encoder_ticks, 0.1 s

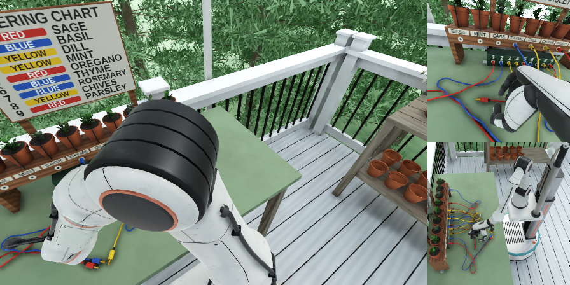R joints -47 13 132 -101 31 156, 496 357 38, 17 41 -90, 92 -38 0, 10, tips 24 44 154, 25 89 157, 9 61 105, -14 57 94, -31 55 85. Torso joints 471. Base. Head -33 44. Camera 10 113 721, 61 -39 -69, -54 -84 0
1509,2197,3547,895,2398,3822,10,24,44,154,25,89,157,9,61,105,-14,57,94,-31,55,85,471,0,0,2048,1676,2548

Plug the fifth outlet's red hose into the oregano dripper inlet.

1514,2217,3530,867,2379,3838,10,24,45,154,25,89,157,8,62,105,-14,57,94,-30,55,85,471,0,0,2048,1676,2548
